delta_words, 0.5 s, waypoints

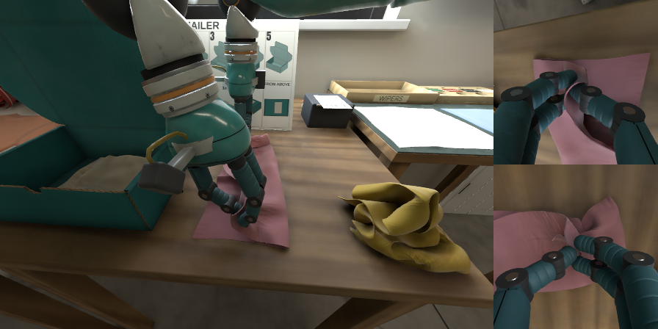R -10 191 364, 0 100 -1, 8 1 100, 0, tips 0 -7 144, 12 7 145, -12 3 144. L -9 195 148, 29 95 -8, -92 30 27, 0, tips 0 1 145, 12 -7 147, -12 -3 147. Base. Head -12 38. Camera 240, 0 61 79, 100 0 0

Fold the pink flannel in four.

R down 18 away 23 tipaway 0t500500502i500500502m500503501 L right 0t500478486i500519491m500517490 B500500500
